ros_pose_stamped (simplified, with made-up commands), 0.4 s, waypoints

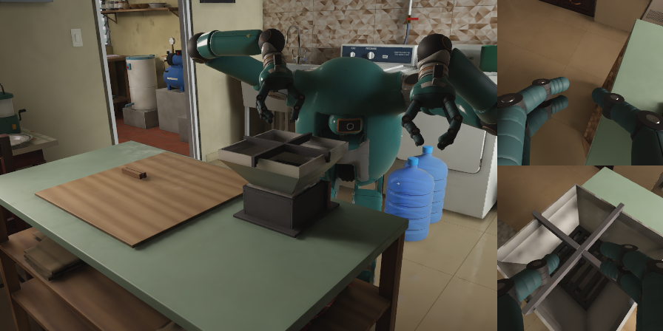R 574 -81 253, 64 31 -71, 42 -91 -1, 44, tips 0 -32 145, 12 30 146, -12 30 146. L 665 261 241, 72 3 -69, 2 -100 -3, 25, tips 0 22 145, 12 -20 146, -12 -21 147. Base. Camera 1571 212 489, -88 -34 -33, -35 94 -3
right_pose: {position: {x: 0.5743, y: -0.0814, z: 0.2527}, orientation: {x: -0.903, y: -0.199, z: -0.372, w: 0.087}}
right_gripper: {position: 0.0445}
right_thumb: {thumb_x: 0.0000, thumb_y: -0.0318, thumb_z: 0.1455}
right_index: {index_x: 0.0115, index_y: 0.0296, index_z: 0.1463}
right_middle: {middle_x: -0.0115, middle_y: 0.0299, middle_z: 0.1465}
left_pose: {position: {x: 0.6648, y: 0.2614, z: 0.2412}, orientation: {x: -0.920, y: -0.002, z: -0.391, w: 0.015}}
left_gripper: {position: 0.0247}
left_thumb: {thumb_x: 0.0000, thumb_y: 0.0215, thumb_z: 0.1454}
left_index: {index_x: 0.0115, index_y: -0.0199, index_z: 0.1462}
left_middle: {middle_x: -0.0115, middle_y: -0.0205, middle_z: 0.1466}
base: {forward: 0.0000, left: 0.0000, turn_left: 0.000}

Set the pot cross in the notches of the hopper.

right_pose: {position: {x: 0.4979, y: -0.1059, z: 0.2756}, orientation: {x: -0.903, y: -0.199, z: -0.371, w: 0.087}}
right_gripper: {position: 0.0453}
right_thumb: {thumb_x: 0.0000, thumb_y: -0.0317, thumb_z: 0.1457}
right_index: {index_x: 0.0115, index_y: 0.0299, index_z: 0.1462}
right_middle: {middle_x: -0.0115, middle_y: 0.0303, middle_z: 0.1458}
left_pose: {position: {x: 0.6645, y: 0.2612, z: 0.2416}, orientation: {x: -0.920, y: -0.002, z: -0.391, w: 0.016}}
left_gripper: {position: 0.0245}
left_thumb: {thumb_x: 0.0000, thumb_y: 0.0220, thumb_z: 0.1453}
left_index: {index_x: 0.0115, index_y: -0.0195, index_z: 0.1461}
left_middle: {middle_x: -0.0115, middle_y: -0.0199, middle_z: 0.1465}
